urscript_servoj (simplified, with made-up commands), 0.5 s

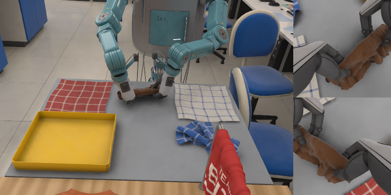R joints 78 14 -62 34 74 -91 -1, 561 -182 31, -69 -3 -72, 66 37 -65, 11, tips 14 26 124, 21 56 126, 4 47 124. L joints 68 -3 -57 55 56 -84 66, 522 -70 31, -57 -42 -71, -75 -9 65, 4, tips 16 -33 124, 22 -56 126, 3 -47 126. Torso joints 270. Base. Camera 1530 -127 685, -83 2 -56, -1 100 5
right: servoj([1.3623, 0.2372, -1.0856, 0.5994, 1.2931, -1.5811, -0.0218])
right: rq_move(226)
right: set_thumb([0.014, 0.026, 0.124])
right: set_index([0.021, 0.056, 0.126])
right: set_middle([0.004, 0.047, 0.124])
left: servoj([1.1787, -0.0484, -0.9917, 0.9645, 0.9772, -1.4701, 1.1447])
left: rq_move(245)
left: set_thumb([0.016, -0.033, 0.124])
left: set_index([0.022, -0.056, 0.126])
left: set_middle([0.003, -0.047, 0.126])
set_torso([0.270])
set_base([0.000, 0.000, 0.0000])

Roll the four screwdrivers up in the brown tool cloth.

right: servoj([1.3791, 0.2013, -1.0872, 0.5207, 1.2911, -1.5691, -0.0616])
right: rq_move(178)
right: set_thumb([0.015, 0.019, 0.124])
right: set_index([0.021, 0.072, 0.126])
right: set_middle([0.004, 0.069, 0.126])
left: servoj([1.2135, -0.0430, -1.0462, 0.9269, 1.0383, -1.4353, 1.1379])
left: rq_move(182)
left: set_thumb([0.015, -0.020, 0.125])
left: set_index([0.021, -0.073, 0.127])
left: set_middle([0.003, -0.069, 0.127])
